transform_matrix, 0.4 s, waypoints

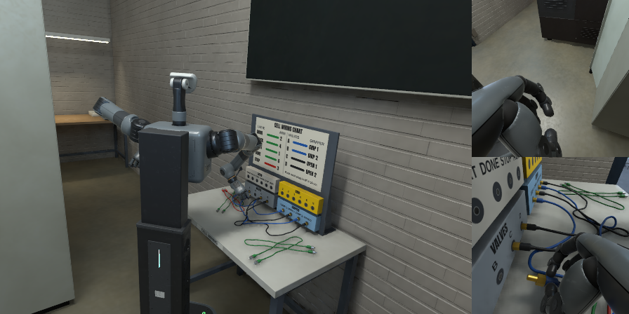R 527 -266 40, 34 -38 -86, -83 -55 -9, 0, tips 17 33 107, 25 56 109, 6 45 63, -14 43 56. L 373 417 224, 23 44 -87, 97 -4 24, 8, tips 17 -29 107, 25 -64 108, 6 -43 74, -13 -40 67. Base. Camera -1197 -507 807, 94 18 -27, 20 -98 6
right matrix: 0.435 -0.832 0.343 0.527 -0.745 -0.547 -0.382 -0.266 0.506 -0.089 -0.858 0.040; gripper: 0.000; thumb: 0.017 0.033 0.107; index: 0.025 0.056 0.109; middle: 0.006 0.045 0.063; ring: -0.014 0.043 0.056
left matrix: -0.069 0.970 0.233 0.373 0.895 -0.043 0.444 0.417 0.441 0.239 -0.865 0.224; gripper: 0.008; thumb: 0.017 -0.029 0.107; index: 0.025 -0.064 0.108; middle: 0.006 -0.043 0.074; ring: -0.013 -0.040 0.067
base: 0.000 0.000 0.000

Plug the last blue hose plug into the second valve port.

right matrix: 0.437 -0.832 0.342 0.537 -0.744 -0.548 -0.382 -0.274 0.505 -0.088 -0.859 0.036; thumb: 0.020 0.041 0.103; index: 0.024 0.047 0.104; middle: 0.006 0.045 0.064; ring: -0.013 0.043 0.056
left matrix: -0.067 0.969 0.239 0.372 0.896 -0.047 0.441 0.418 0.439 0.244 -0.865 0.223; thumb: 0.017 -0.029 0.108; index: 0.026 -0.063 0.108; middle: 0.006 -0.043 0.075
base: 0.000 0.000 0.001
